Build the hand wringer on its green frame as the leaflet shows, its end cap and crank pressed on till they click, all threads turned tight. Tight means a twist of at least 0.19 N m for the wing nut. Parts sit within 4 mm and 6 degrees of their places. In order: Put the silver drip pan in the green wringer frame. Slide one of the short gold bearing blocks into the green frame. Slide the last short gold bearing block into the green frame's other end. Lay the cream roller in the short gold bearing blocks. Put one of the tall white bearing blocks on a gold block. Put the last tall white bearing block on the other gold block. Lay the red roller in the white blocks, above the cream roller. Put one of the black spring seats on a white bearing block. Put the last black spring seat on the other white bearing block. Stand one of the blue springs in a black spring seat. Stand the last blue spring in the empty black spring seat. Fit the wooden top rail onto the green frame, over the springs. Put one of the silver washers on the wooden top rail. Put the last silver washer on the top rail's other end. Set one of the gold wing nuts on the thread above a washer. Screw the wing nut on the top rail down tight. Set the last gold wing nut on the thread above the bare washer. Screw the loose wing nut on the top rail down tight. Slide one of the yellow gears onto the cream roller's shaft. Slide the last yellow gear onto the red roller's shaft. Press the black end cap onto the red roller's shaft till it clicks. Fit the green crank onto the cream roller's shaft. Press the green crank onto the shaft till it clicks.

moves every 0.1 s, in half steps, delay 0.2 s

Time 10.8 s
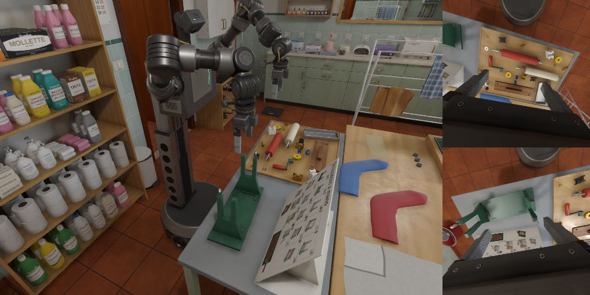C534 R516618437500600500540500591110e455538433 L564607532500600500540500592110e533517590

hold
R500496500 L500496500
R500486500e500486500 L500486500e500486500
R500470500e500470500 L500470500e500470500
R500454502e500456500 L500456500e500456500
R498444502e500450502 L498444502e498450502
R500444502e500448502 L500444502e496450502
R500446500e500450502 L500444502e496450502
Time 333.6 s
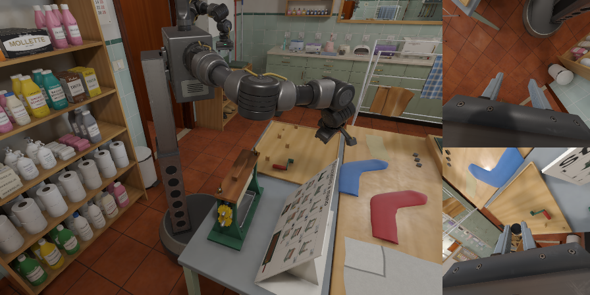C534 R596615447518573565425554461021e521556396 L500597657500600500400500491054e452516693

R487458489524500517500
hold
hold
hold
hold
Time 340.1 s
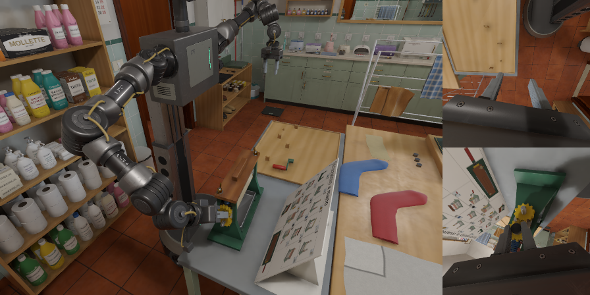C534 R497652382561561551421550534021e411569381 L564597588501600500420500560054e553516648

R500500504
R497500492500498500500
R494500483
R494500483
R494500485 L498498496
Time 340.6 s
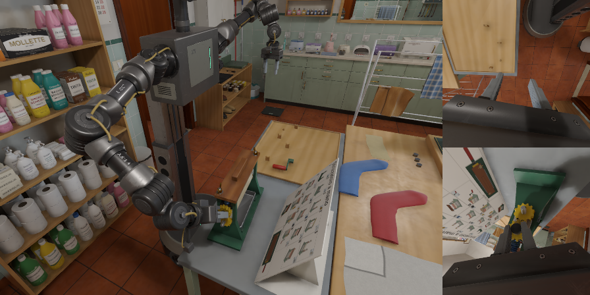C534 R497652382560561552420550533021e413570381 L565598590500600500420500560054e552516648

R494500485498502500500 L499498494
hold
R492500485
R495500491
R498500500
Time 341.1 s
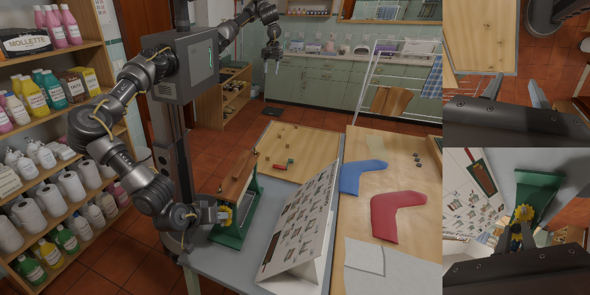C534 R497652382560561552420550533021e413570381 L565598590500600500420500560054e553516648

R500500504
R500500504
R502500504500500502510 L500500504
hold
L500500504
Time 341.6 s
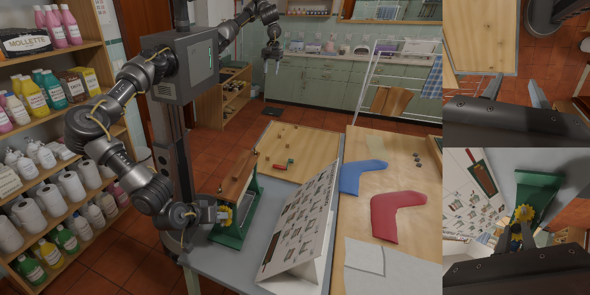C534 R497652382560561551420551533021e412570381 L565597589500600500420500560054e553516648

hold
R491496489
R479488470
R471472456500500500508
R471456456
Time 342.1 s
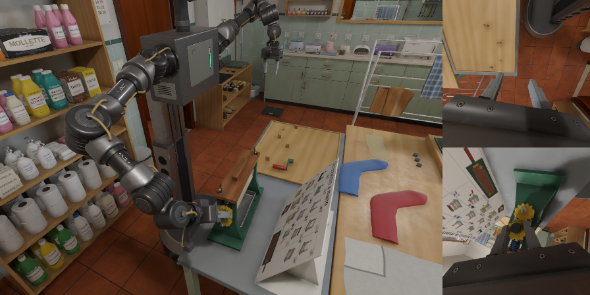C534 R496652381560562551420550533031e412569381 L565597589500600500420500560054e552516648

R477430467
R488402483
R496386496
R500388502
R500410504
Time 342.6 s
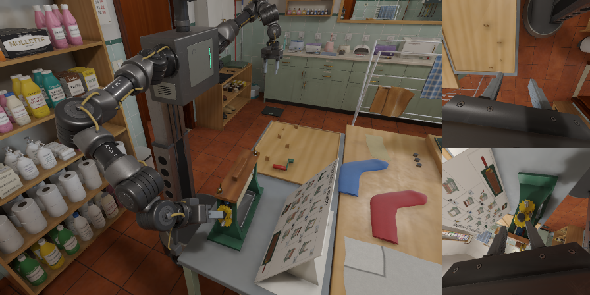C534 R491636373560562551420550533039e406562382 L565597589500600500420500560054e552516648

R502432502
R502458500
hold
hold
hold
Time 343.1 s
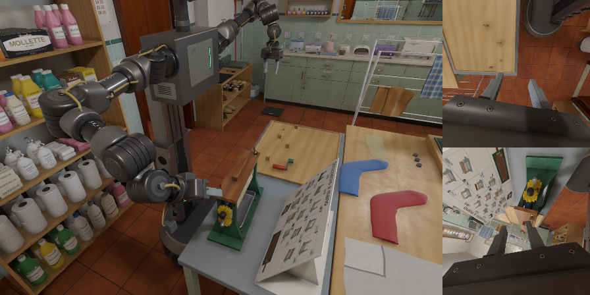C534 R491619373560562551420550533039e403558382 L565597590500600500420500560054e552516648

R500500502
B500500509
B500500526
R504500502 B500500545
L502502504 B500500558
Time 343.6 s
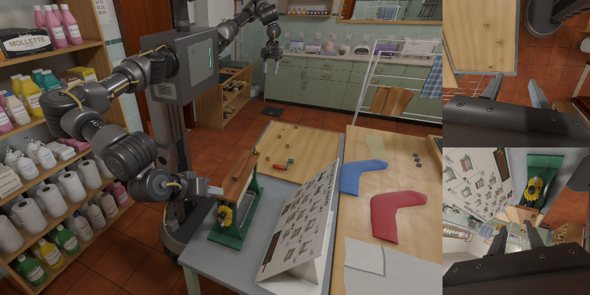C534 R495619375558562553419550531039e408558381 L563597593500600500418500557054e549516651

R506498505 L501502506 B500500566
L499502506 B500500568
B500500562
B500500551
L498498496 B500500535
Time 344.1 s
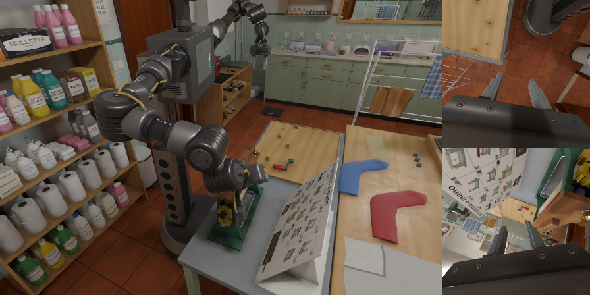C534 R531619391545562565414550512039e444558377 L548598619500600500408500538054e522517672

B500500516
R496500496 L503498494
hold
hold
hold
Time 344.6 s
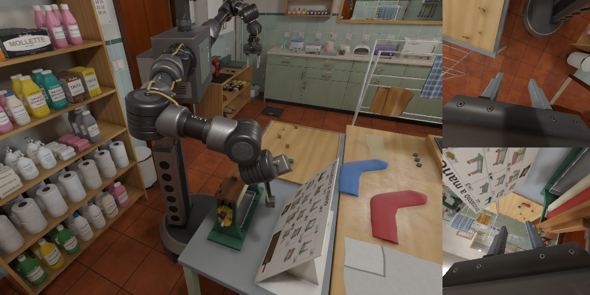C534 R540619396541562567413550507039e454558377 L543597624500600500405500532054e513516676

R500500502
hold
hold
hold
R511514527492494499500
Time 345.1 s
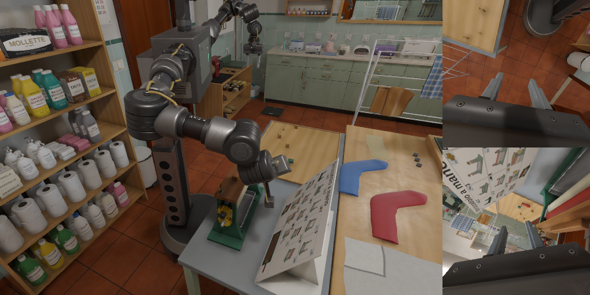C534 R540619396541562567413550507039e454558377 L543597624500600500405500532054e514516676

R526528559480490496500
R542544595470482495500
R550552612464478494500
R554560625462474496500
R556562627460472496500
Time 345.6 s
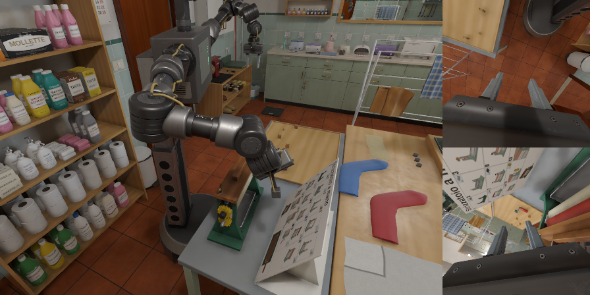C534 R546626411536571560415552489039e460560378 L543597624500600500405500532054e514516676

R556562627460470496500
R554562627462470498500e634532539
R554562627464470500500
R556562629464468500500
R554562627464468502500
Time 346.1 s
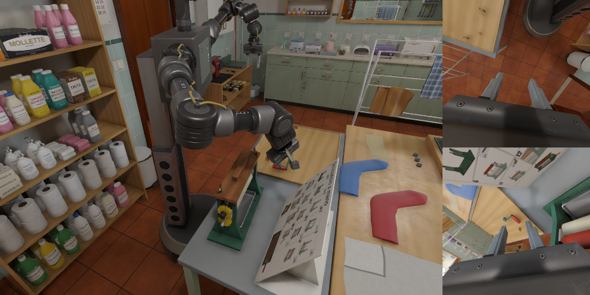C534 R560641442525587543423545454039e488569385 L543597624500600500405500532054e514516676

R554564627465466504500
R554564625467466504500
R554564625467466506500
R552564625467464508500e628512669
R552566625469464509500e614510688
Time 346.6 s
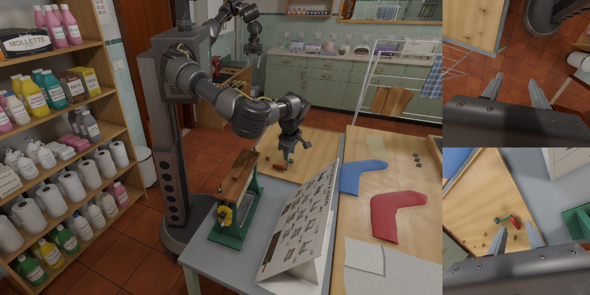C534 R573657472513597522440526424039e524576413 L543597624500600500405500532054e514516676

R549564616473466509500
R545564606475470511500
R535556582481476510500
R524546557487484507500
R511528525494492501500
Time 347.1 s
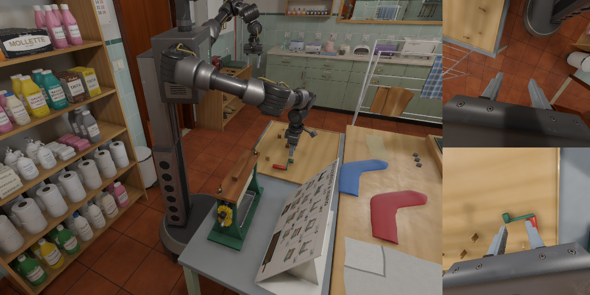C534 R584672499501600502462502408039e544580458 L543598624500600500405500532054e514516676

R505512509
hold
R500500498
hold
hold
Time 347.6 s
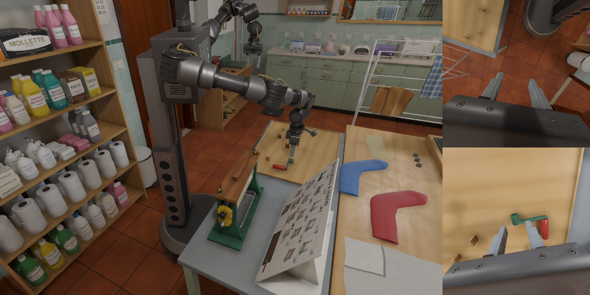C534 R586676502500600500465500406039e544581467 L543597624500600500405500532054e514517676

hold
hold
hold
R502524498500502500500
R506550501500504500500
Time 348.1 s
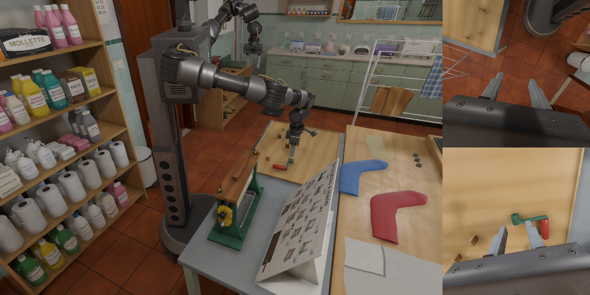C534 R586676502500600500465500406039e544581466 L543597624500600500405500532054e513517676

R504564502
R504558504
R502546500
R500532500
R496518500
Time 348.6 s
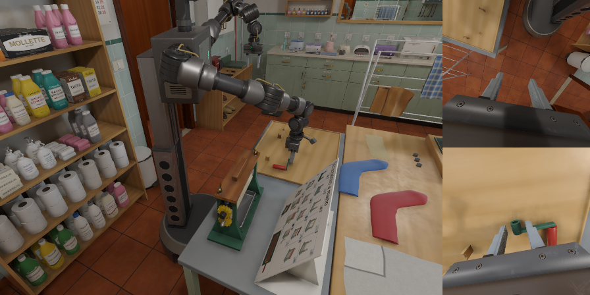C534 R587688502500600500463500407039e542589474 L543598624500600500405500532054e514517676

R494506503
hold
hold
hold
R498500500500500500461
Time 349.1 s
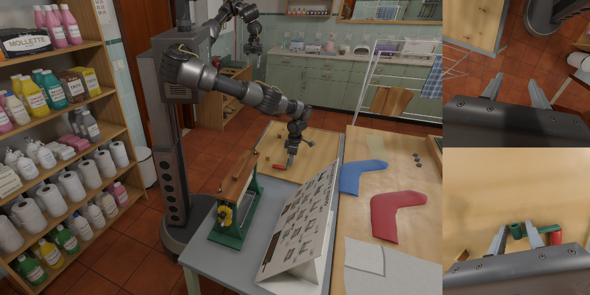C534 R586690503500600500463500407039e541590475 L543597624500600500405500532054e514517676

hold
hold
hold
hold
hold
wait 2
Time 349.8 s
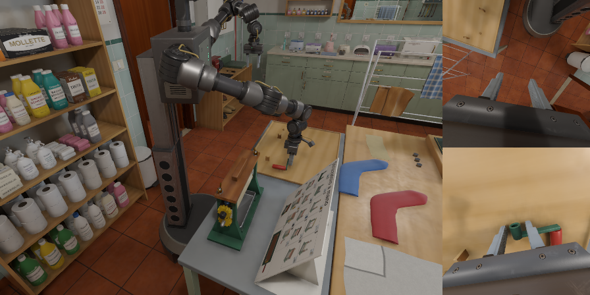C534 R586690503500600499463499407026e541590475 L543597624500600500405500532054e514517676

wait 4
R502470500
R500440498500504500500
R498406486503518494500
R489390473503536488500
R485386454508558479500e493448360
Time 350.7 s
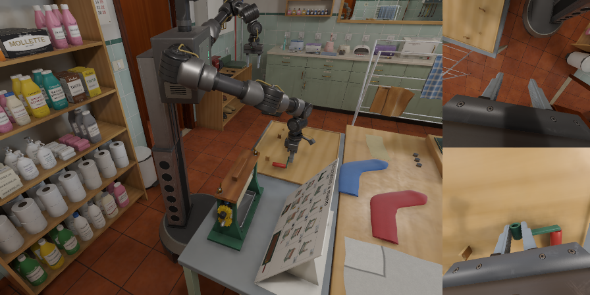C534 R586683503500600499462500408021e543585467 L543598624500600500405500532054e513517676

R480398445513576473500e483448365
R477412437517586472500e474446370
R475422437521588472500e465456379
R475432437527586473500e456474390
R475438439531584473500
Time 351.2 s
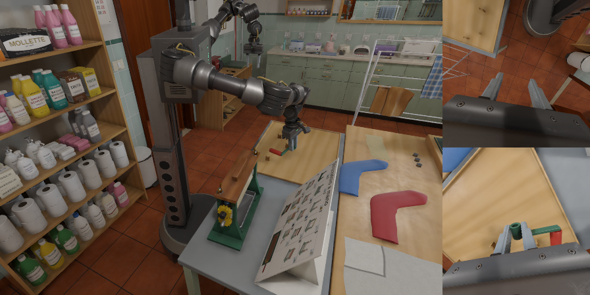C534 R582659491522598503421519442021e539573435 L543597624500600500405500532054e514517676

R475440439535582474500
R475444437539580474500
R475446437545580473500
R475448437549576473500
R475448439555574474500
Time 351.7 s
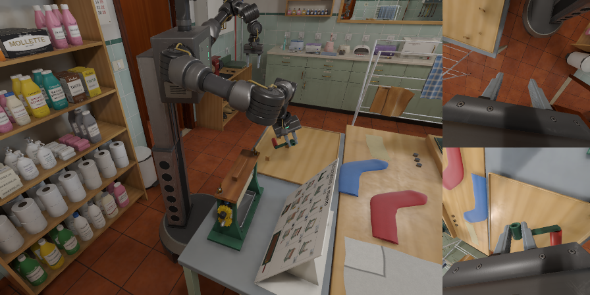C534 R576644476547588506412546513021e525572412 L543597624500600500405500532054e514516676

R475450439557570476500
R475452439561568477500
R475452439565564475500
R473454439567560475500
R471454436571556476500
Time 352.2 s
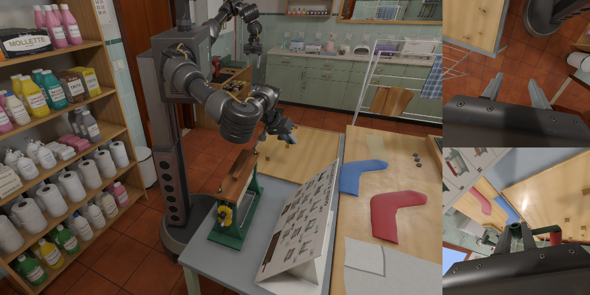C534 R570632461568572509450538578021e500575393 L543597624500600500405500532054e514516676

R471454438575552476500
R473454439577548476500
R475454437579546477500
R475454437581542475500
R475456437585538475500
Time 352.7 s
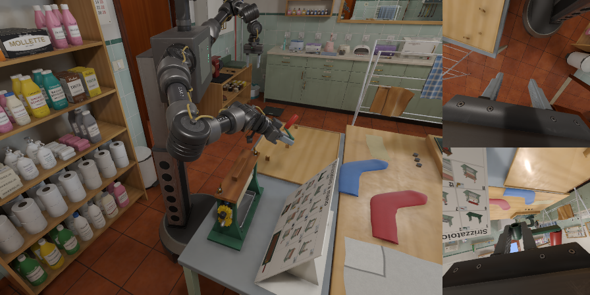C534 R563622446585552512495486599021e466576381 L543597624500600500405500532054e514516676

R473458435585532475500
R473460437587528476500
R471462436589524476500
R471464438591518478500
R471468438587512478500
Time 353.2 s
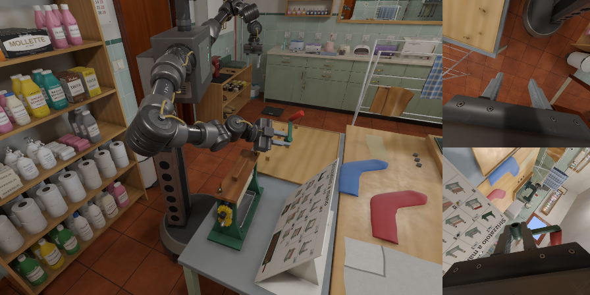C534 R557611431596525513512424564021e450568378 L543597624500600500405500532054e514516676

R474476447579508481500
R479486455564504485500
R487494474539502490500
R495498489517500496500
hold
